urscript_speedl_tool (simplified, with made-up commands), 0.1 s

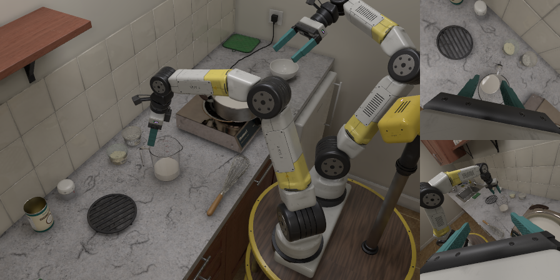R 262 731 1275, -74 53 -42, -40 16 90, 110. L -214 977 1113, -25 96 9, 6 -8 100, 58. Camera 1205, 0 67 74, 100 1 0

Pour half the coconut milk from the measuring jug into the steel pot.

right: speedl(in_tool([0.000, 0.000, 0.000, 0.00, 0.00, 0.00]), a=5)
right: rq_move(0)
left: speedl(in_tool([0.059, 0.111, 0.182, 0.16, 0.23, 0.34]), a=5)
left: rq_move(121)
